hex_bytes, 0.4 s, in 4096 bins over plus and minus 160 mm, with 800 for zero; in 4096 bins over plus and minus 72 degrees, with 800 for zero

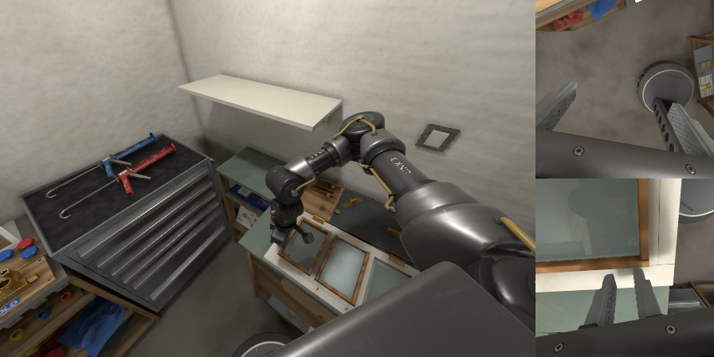R 56 605 315, 2 100 4, -45 4 -89, 22. L -590 325 39, 0 100 0, 93 0 36, 110. Base. Head -21 43. Camera 680, 0 68 73, 100 0 0

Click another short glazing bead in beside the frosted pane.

7EF80A7FB800800800CD47E57EC8008008008000008D47FA7A5800800
